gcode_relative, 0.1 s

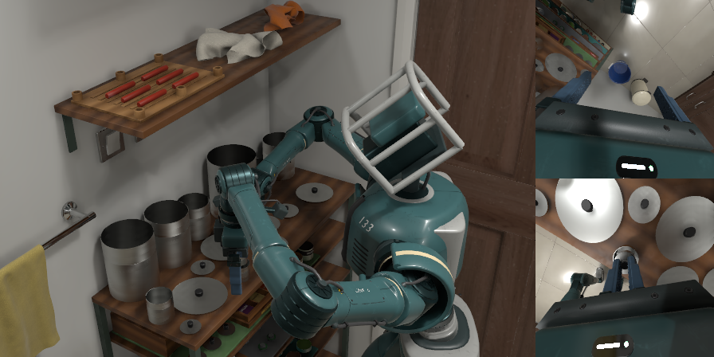R 433 -219 96, 24 7 -97, 29 -96 0, 12. L 379 171 329, 0 0 -100, 0 100 0, 110. Base. Camera 224 1253 1176, 7 -86 -50, -100 -7 -2

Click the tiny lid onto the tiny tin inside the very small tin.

T1 G91 G1 X0.2 Y0.0 Z-5.6 A0.0 B0.0 C0.0 S0.4
